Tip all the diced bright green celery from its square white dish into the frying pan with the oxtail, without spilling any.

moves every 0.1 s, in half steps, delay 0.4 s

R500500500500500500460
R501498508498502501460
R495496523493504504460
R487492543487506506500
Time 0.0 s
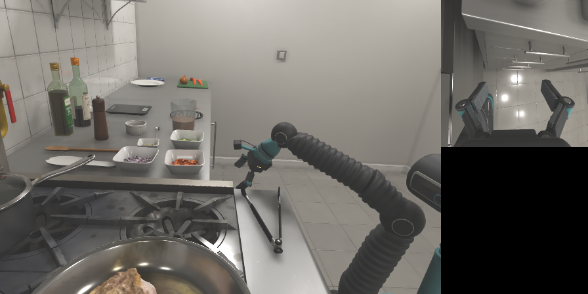C522 R522614468448580528497465594096e630607409

R486488558484508508460
R484486575477510508460
R481484591472510510473
R480486606468508511500
R480486613466508512500
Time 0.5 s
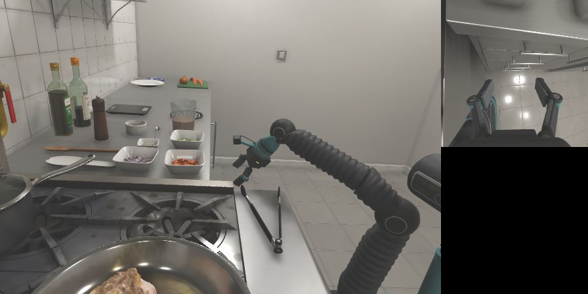C522 R521613474446581525501472596069e627607410

R479486617465506514500
R479488617463502517500
R481490617464500519500
R480490613467500520500
R480492602472500522500
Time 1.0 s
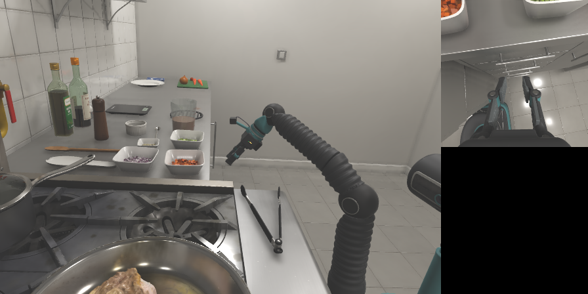C522 R516609499440580506510500599031e607605425

R479496587476500523500
R481496568481500519500
R482498551484500516500
R487498530491500511500
R494498513
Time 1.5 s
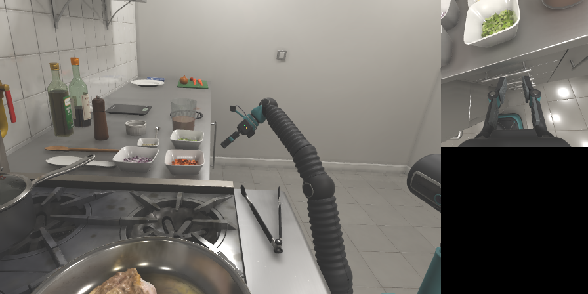C522 R512606528427567485508530595031e591616460

hold
hold
hold
hold
hold
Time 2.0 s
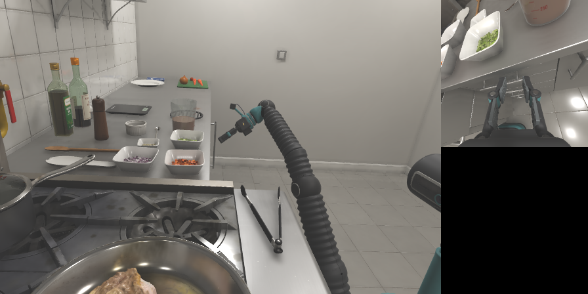C522 R509606538421558479504539592031e587626476

R500490500e503488497
R500476500e501472497
R500460500e502460499
R500450500e498460507
R500444500e496464512
R498448501e496462508
R500452500e499458503
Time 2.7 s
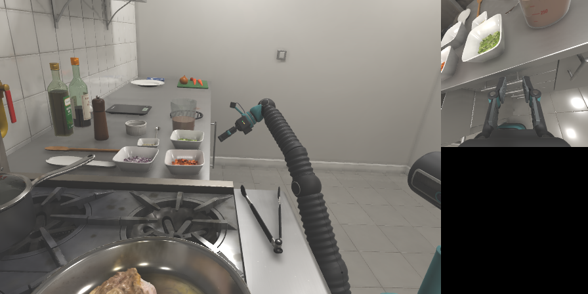C522 R509602538421558479504539592031e587621476

R499452498e500456500
R500454500e501454497
R500460500e505446490
R500472500e509444482
hold
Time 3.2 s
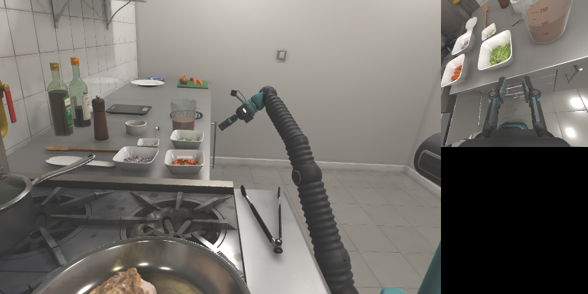C522 R509589538421558479504539592031e586610478

R500498500
hold
hold
hold
R487504500
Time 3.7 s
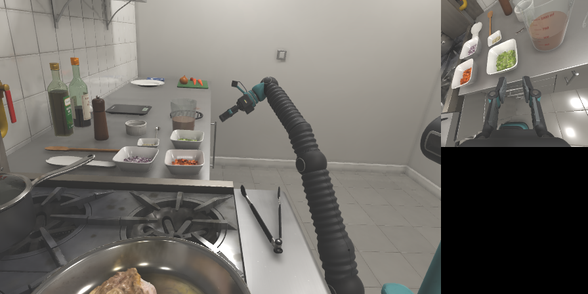C522 R509582538421558479504539592031e587601476

R473510501499500503500
R454518501
R441524501
R427534498501500502500
R423538493501502504500
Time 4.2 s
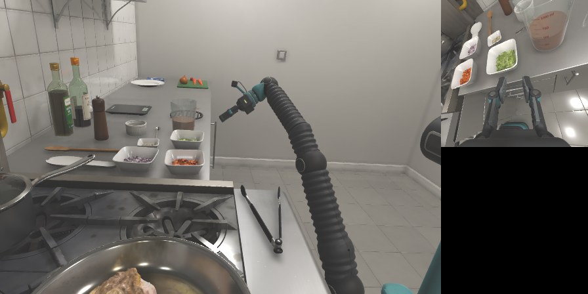C522 R508582538421558479504539592031e587601476

R427538489
R437536490
R450534490
R460528488
R467522490
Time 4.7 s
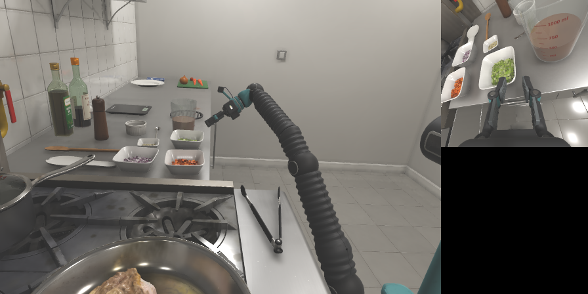C522 R490590537420556479504539592031e579603475

R473518495
R479514495
R484510497
R490504497
R497502499
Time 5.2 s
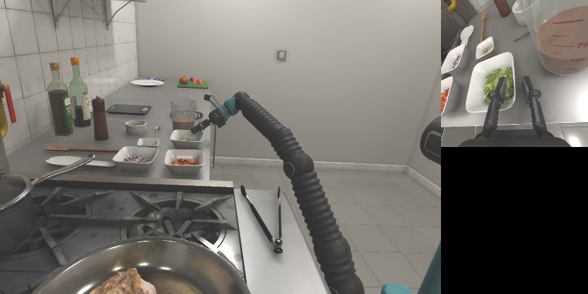C522 R478598535419556480504539592031e575604473

hold
R500500500500500500468
hold
hold
hold
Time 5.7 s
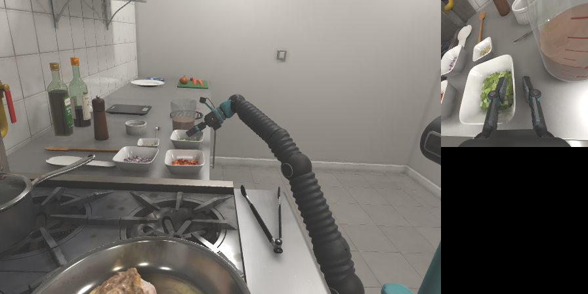C522 R475600534419556480504539592031e574604473

hold
hold
hold
hold
hold
hold
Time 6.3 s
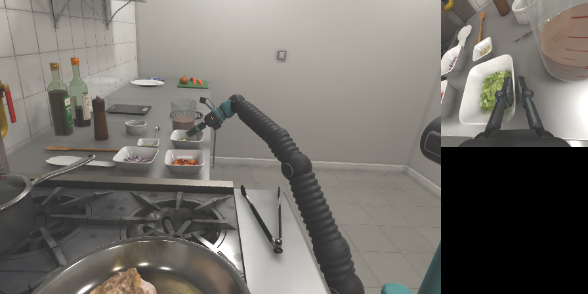C522 R475600534419556480504539592004e574604473

R502486499
R505470496
R515450488
R527438480
R541440471
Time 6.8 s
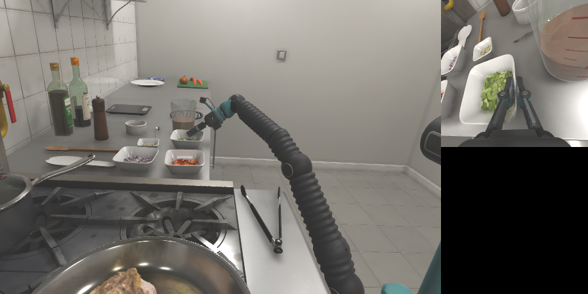C522 R475600534419556480504539592004e574604473

R548450467
R545464470
R534480476
R518492485
hold
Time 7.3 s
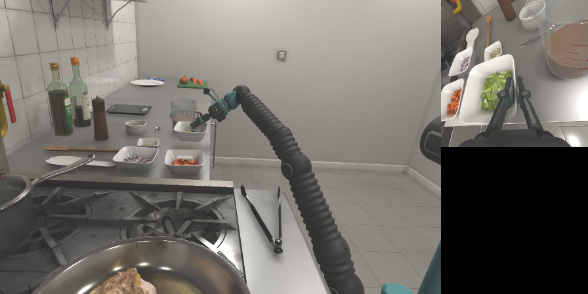C522 R480588530420556480504539592004e575603473

hold
R500496500
R500496500498500501500
hold
hold
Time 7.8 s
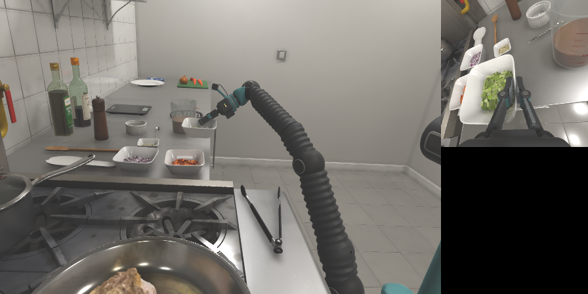C522 R487583525420556480504539592004e581597466

R502494482498496501500
R504488463498494501500
R507480440498490501500
R507476428498488501500
R507470411500486500500
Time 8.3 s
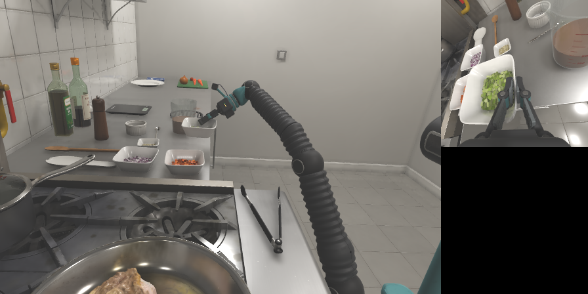C522 R487583525420556480504539592004e581597466

R508466396500484500500
R506468384498480501500
R503472380497480499500
R501478379497480499500
R498482378498480501500
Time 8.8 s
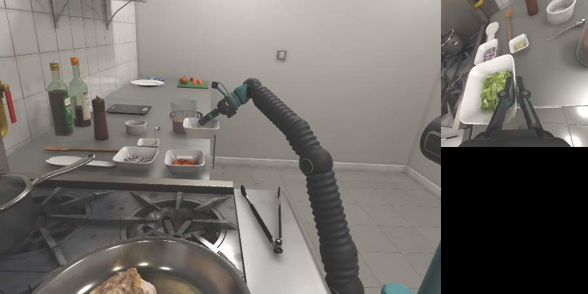C522 R489578507422556472494539592004e586590453

R494488377498480501500
R491492376499482498500
R490494379499482498500
R490494379498482501500
R490492379498480501500
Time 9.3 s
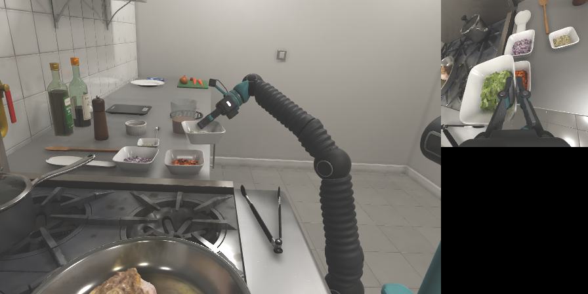C522 R489572475428555458478539589004e592584438

R491492376498480501500
R489494377497482499500
R489494377497482499500
R490494379498482501500
R490494379498482501500
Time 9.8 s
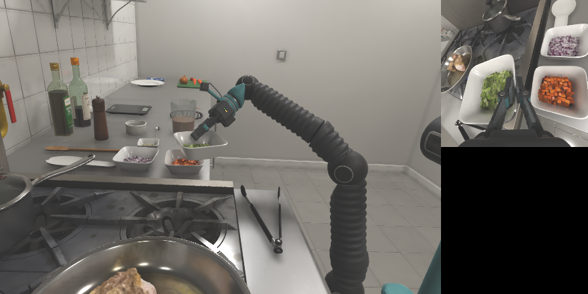C522 R486570442436556447464539585004e597582428

R488494379501482502500
R485492378504482505500
R484486379510482509500
R480480380515482514500
R478478381517482519500
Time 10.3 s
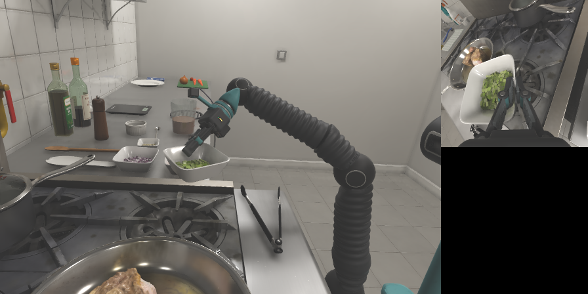C522 R483569410445556438451538578004e597582423

R479480383518484521500
R481482388517484519500
R481486396514486516500
R483492413508488512500
R486494429503490508500
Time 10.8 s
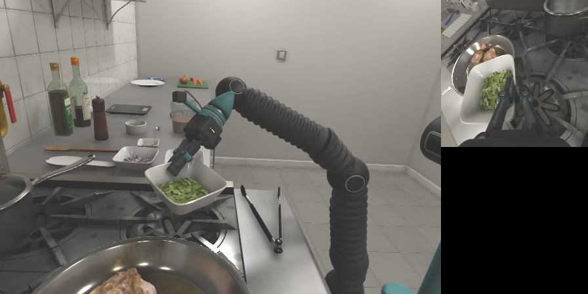C522 R479566381449559437437523574004e591583419

R489498449501492504500
R494500464500494500500
R496498482498496501500
hold
hold
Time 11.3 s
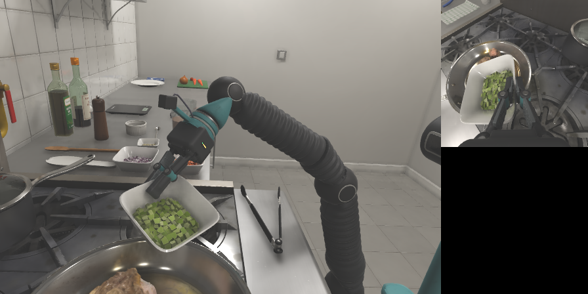C522 R474563354448559438426505567004e578587410

hold
hold
hold
R504492499506500504500
R507486496512500511500
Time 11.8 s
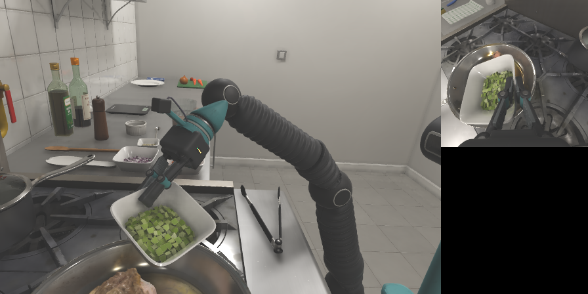C522 R473564351449559437424505565004e577587409

R512482492519498519500
R515478488524498526500
R521478482532496531500
R524480477535496534500
R525486474534496533500
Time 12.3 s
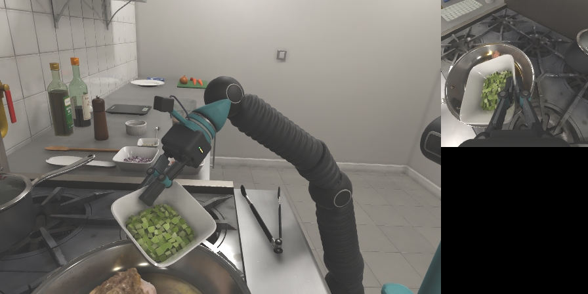C522 R474562351447560440424499565004e577587408

R525490474533496527500
R523494475529496524500
R520498478527496522500
R521496480524496521500
R520496478523498517500
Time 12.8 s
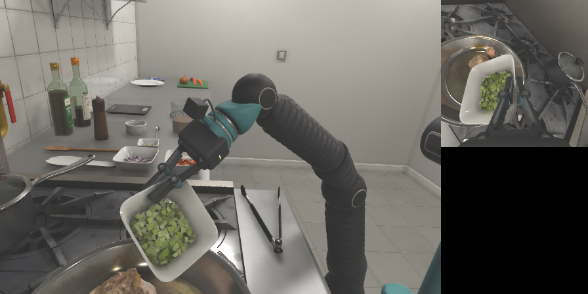C522 R479558345431558457429456555004e586585405

R520492478523498517500
R520488478523498517500
R519486476524498519500
R521486476524498519500
R521488476524496519500
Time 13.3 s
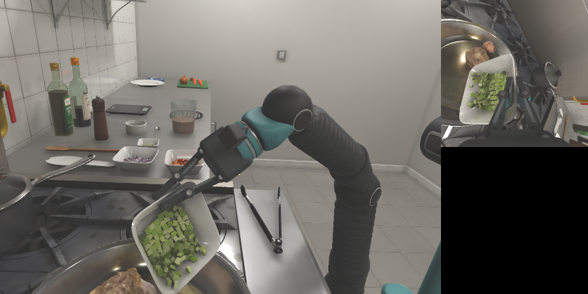C522 R484557339421553469439432540004e593584404

R523488475523496517500
R523490475524496519500
R523492475524498519500
R525496474524498519500
R527498474524496519500
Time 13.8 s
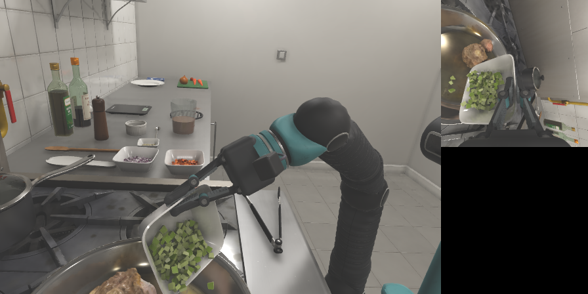C522 R490554332413544478452415521004e596583402

R529500473524496521500
R533502472526496521500
R539504465529496524500
R543504466533496529500
R545504465534494533500
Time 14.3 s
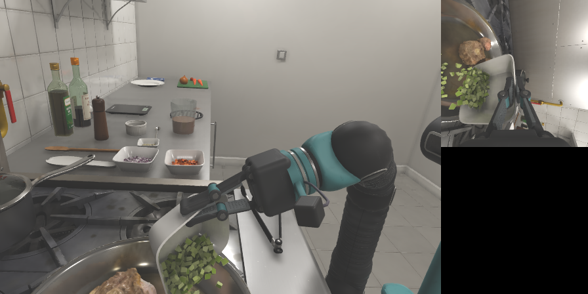C522 R496553326407532484468405500004e600583402

R543504466535492534500
R537500472531492534500
R531498481527494529500
R523498488520496523500
R516498492514496516500
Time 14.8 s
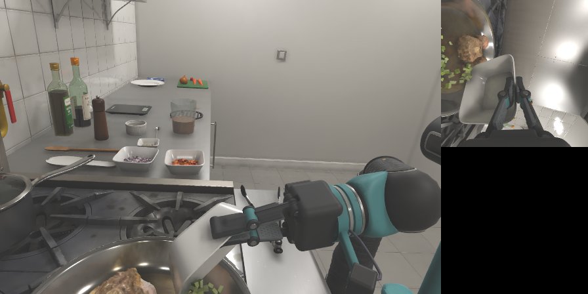C522 R507554316402512486493404471004e605582405

hold
R502498499
hold
hold
R495492504496502495500
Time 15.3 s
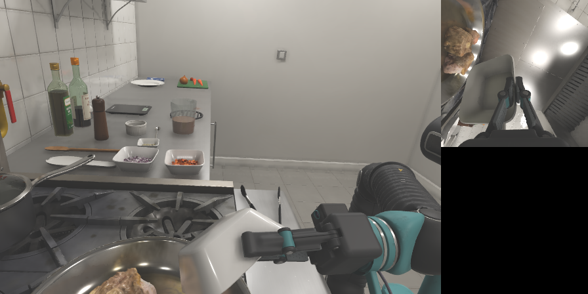C522 R513554312402494482514412454004e607581409

R488486508490504489500
R479480513483504482500
R473476520480506477500
R466474531471508470500
R461474545465510466500
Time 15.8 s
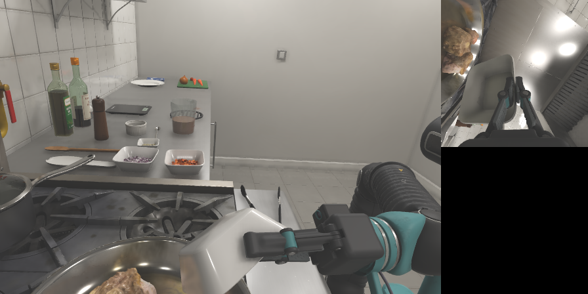C522 R513554312402495483512412455004e607581408

R459474571463512466500
R458480593461514467500
R460486611457514468500
R464494622455516469500
R468500629456518471500
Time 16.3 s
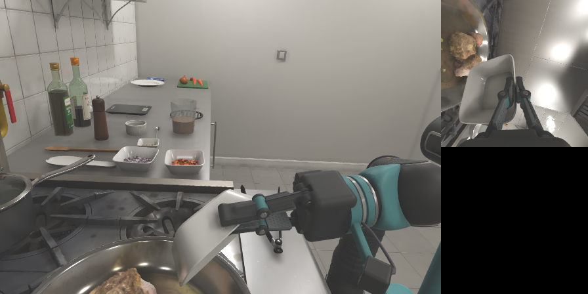C522 R505548319402516488487404477004e603582402

R473508630459518472500
R477514631457516475500
R480518632458516476500
R482518631458518476500
R484516630458518476500
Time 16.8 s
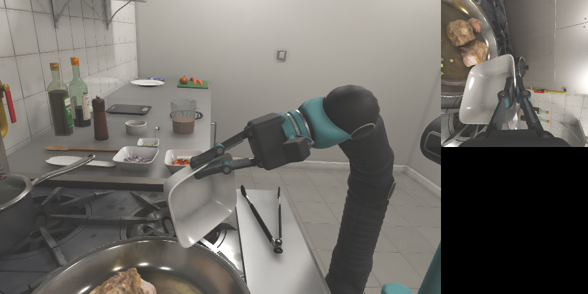C522 R495546348409540488458411518004e602582409

R484516630456516477500
R484516630457516479500
R486520630455518480500
R487524629454520478500
R489530629454520478500
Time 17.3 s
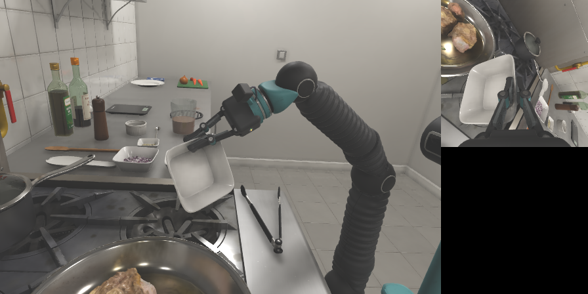C522 R489551386419555481446440559004e608581418

R491534628452518478500
R497538626452518478500
R497542626454518476500
R501542625454518476500
R501544626456518477500
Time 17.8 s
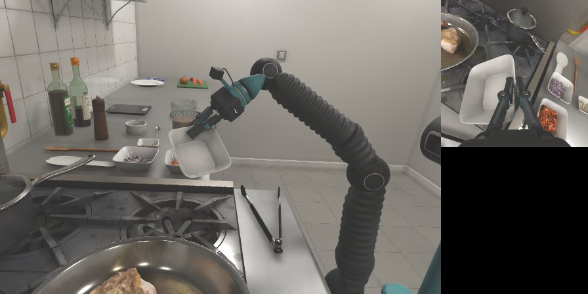C522 R486557420426559468449482584004e603581422

R506540627464518483500
R508532626472518486500
R509520630483518493500
R508512633493518498500
R506512633499520498500
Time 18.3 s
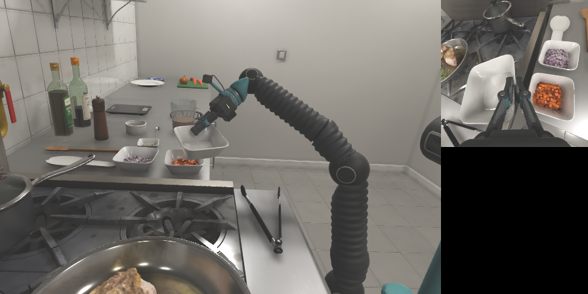C522 R486567450431557455463525589004e595583430

R501516633499522498500
R496524630500522500500
R492532630500522500500
R487538627500522500500
R481540623500522500500
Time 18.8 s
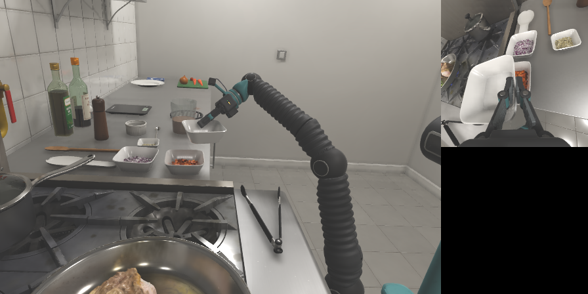C522 R489573489427556461481539590004e586589450

R469544600500520500500
R454552575500516500500
R449550549
R456546532
R468540517
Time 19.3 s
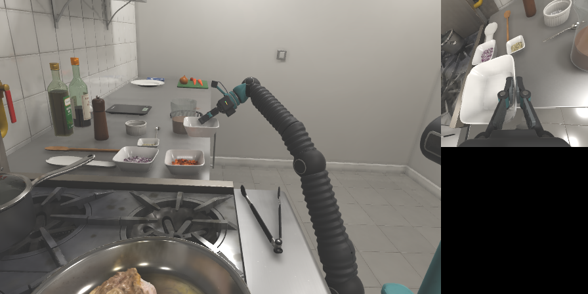C522 R487581522421556476499539592004e579600469

R481536511
R489532506
R492526503
R496518499
R498512501
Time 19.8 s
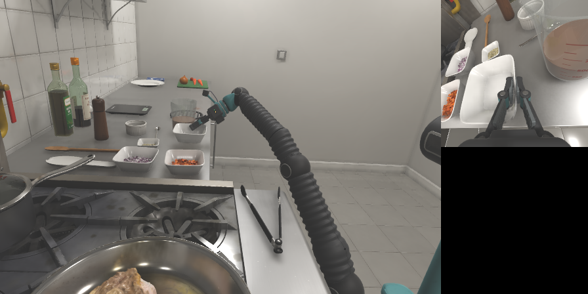C522 R477593533419556480504538592004e573606475

hold
hold
hold
R499500498497500499524
hold
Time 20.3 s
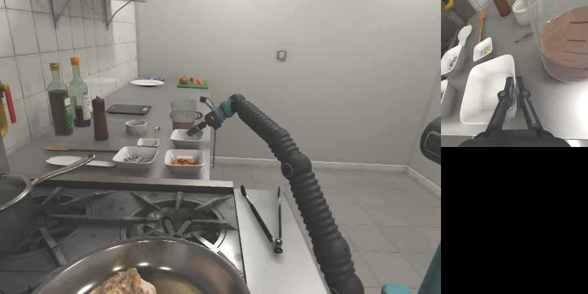C522 R475600534419556480504538592004e574604473

hold
hold
hold
hold
hold
hold
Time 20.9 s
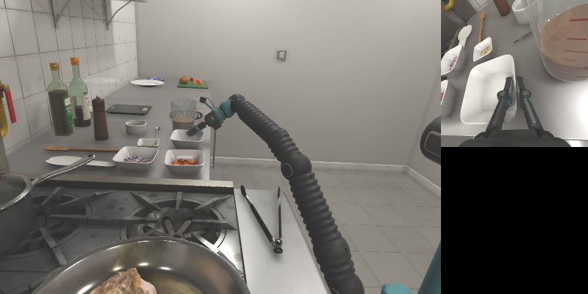C522 R475600534419556480504539592011e574604473

R507496502
R516490503
R528482507
R537474510
R551466512
R561460511
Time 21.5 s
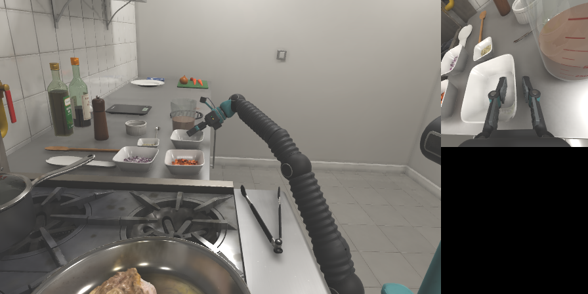C522 R477599534420556479504539592030e574604473

R570456512500500500540
R569458510500500500540
R565462505500500500540
R558468501500500500540
R544476500500500500540
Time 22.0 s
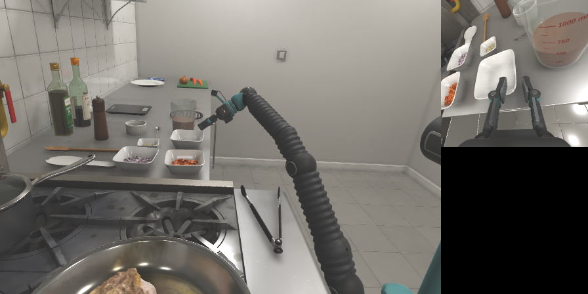C522 R491590537419556480504539592030e580603475

R530484500500500500530
R519492500
R508496499
hold
hold
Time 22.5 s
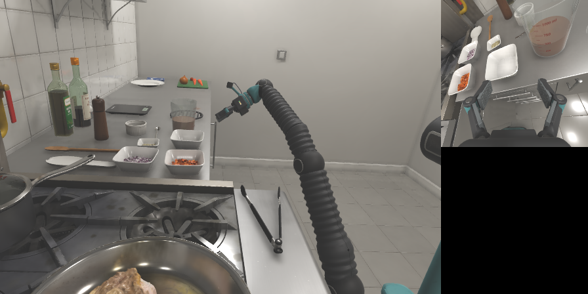C522 R504582538419555480504539592095e586601476

hold
hold
hold
hold
hold
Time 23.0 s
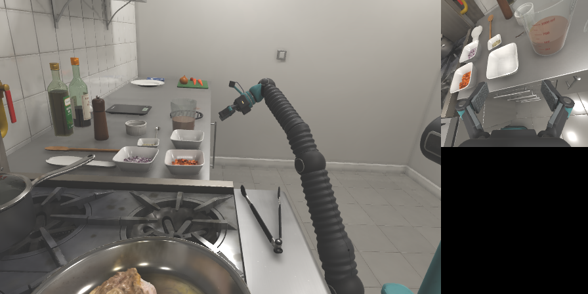C522 R505582538419556480504539592096e586601476

hold
hold
hold
hold
hold
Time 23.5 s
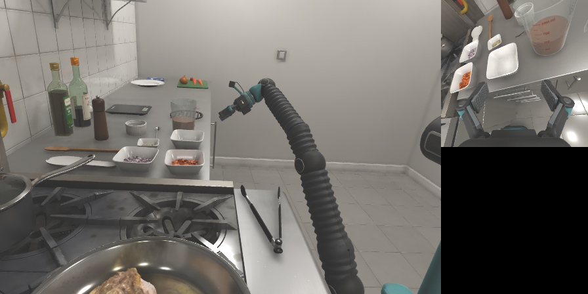C522 R505582538419556480504539592096e586601476

done
